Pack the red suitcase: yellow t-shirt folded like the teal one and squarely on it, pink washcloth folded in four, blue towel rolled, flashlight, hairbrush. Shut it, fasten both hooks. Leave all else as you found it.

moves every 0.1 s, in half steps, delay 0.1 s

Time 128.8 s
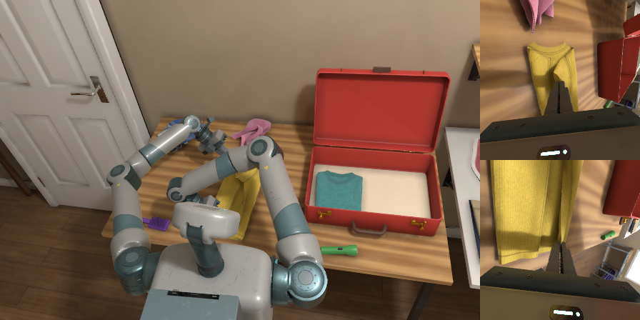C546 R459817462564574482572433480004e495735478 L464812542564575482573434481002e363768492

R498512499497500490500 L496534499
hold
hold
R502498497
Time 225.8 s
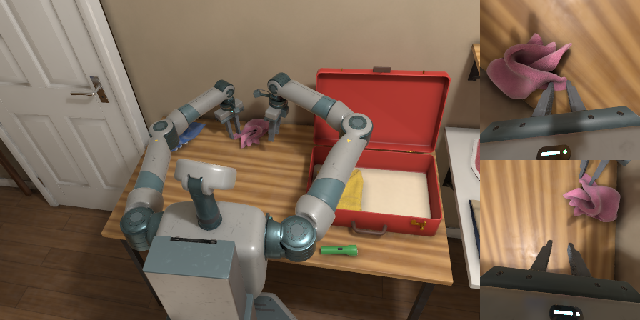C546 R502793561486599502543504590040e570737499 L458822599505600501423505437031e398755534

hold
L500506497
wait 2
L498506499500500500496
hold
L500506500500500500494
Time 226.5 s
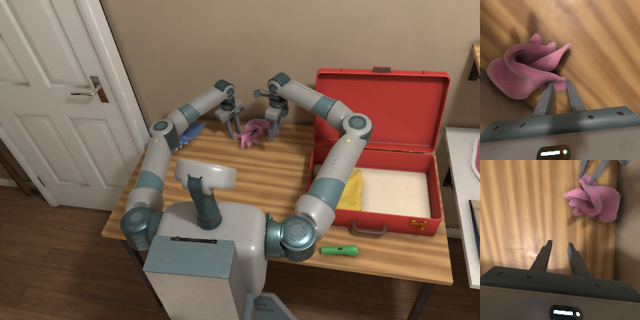C546 R502793561486599502543504590040e570737499 L458822599505600501423505437028e398755534

L501504498
L503506500500500500494
hold
L503506500500500500495
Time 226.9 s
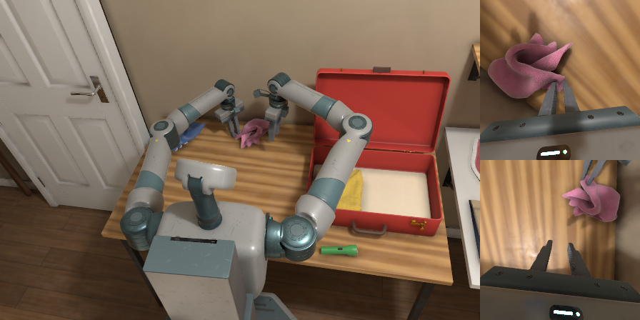C546 R502793561486599502544504590040e570737499 L458822599505600501423505437016e399755534

L503504500
R498498499 L503506500500500500497
L503506500
L503506500500500500495
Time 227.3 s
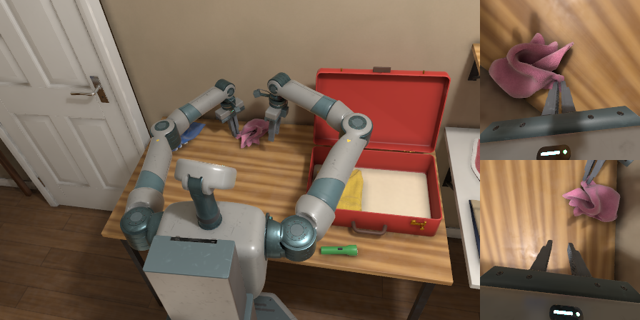C546 R502793561486599502543504590040e570737499 L459822599506600501423505437007e400755534

hold
L500506500
hold
hold
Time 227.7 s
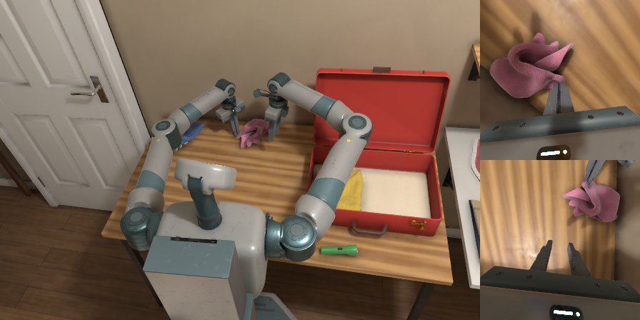C546 R502793561486599502544504590040e570737499 L459822600506600501423505437004e400755534

hold
L500506497
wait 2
L498486496499498504500
L493468492500496507500
L488450489498492509500
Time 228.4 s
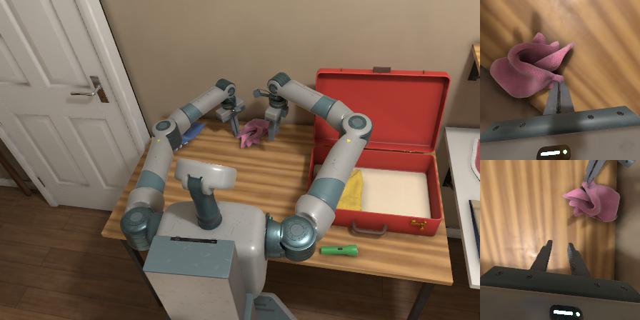C546 R502793561486599502544504590040e570737499 L459821600505600501423505437004e401755534

L485440484500490507500
L480438480499488504500
L479440479499488504500
L474440475500486503500
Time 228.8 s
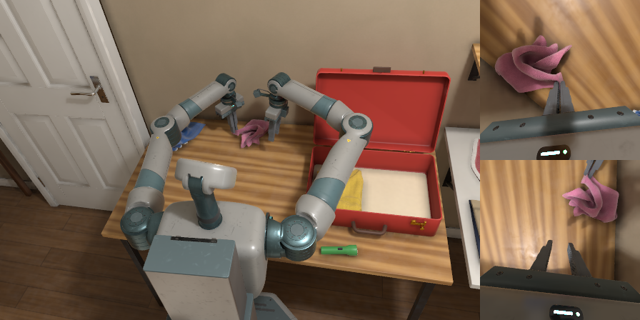C546 R502793561486599502544504590040e570737499 L457813598501600501426501433004e400750534

L473442472502484501500e461468498
L468442466502482501500
L465442461503480500500
L458442453503478500500
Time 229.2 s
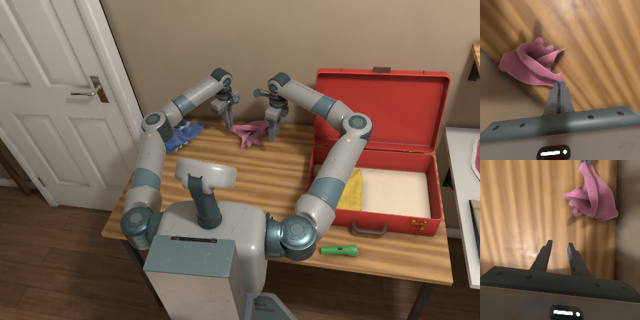C546 R502793561486599502543504590040e570737499 L453804594499600502432501427004e392745533

L454442448504474498500
L451442443507472498500
L447444437507470498500
L442444431508468496500e411472478
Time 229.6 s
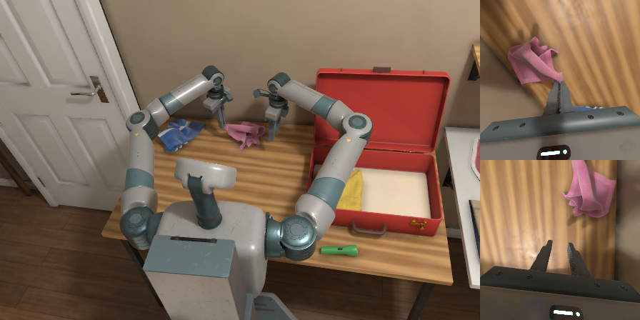C546 R502793561486599502543504590040e570737499 L446794586500600505443504418004e379740532

L437444427508466496500
L435444423509464494500
L435446423510466493500
L454462442506474495500
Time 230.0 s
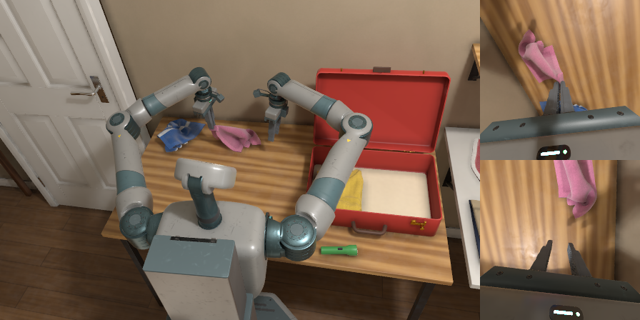C546 R502793561486599502543504590040e570737499 L436785575501599511459510409004e363736527

hold
hold
hold
L501498498
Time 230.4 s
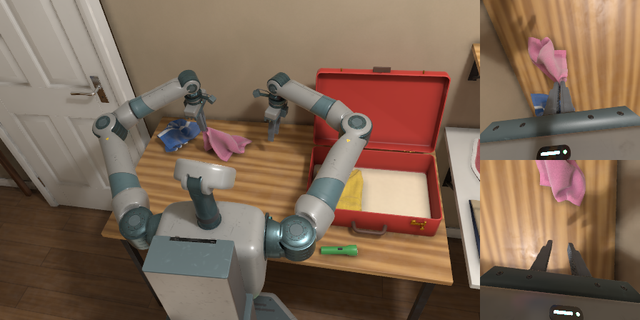C546 R502793561486599502544504590040e570737499 L430781568502599514469514406004e354734524

hold
hold
hold
hold
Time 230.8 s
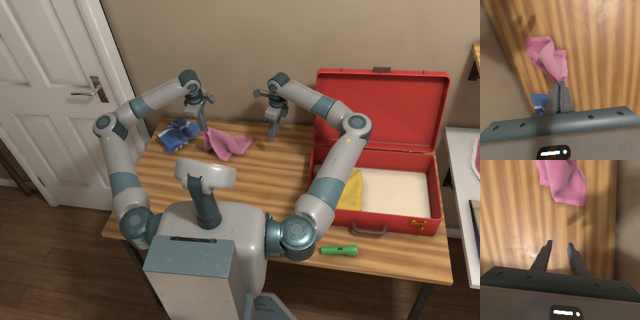C546 R502793561486599502543504590040e570737499 L430781568501599514469513406004e354734524

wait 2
R461510488501498498497 L500498497499498494500
R420522480502496497494 L500498497498500489500
R388532473504496495500 L500500497498500483500
R381534475504496495496 L498500499496500482500
R387534480504496495500 L501500498496500482500
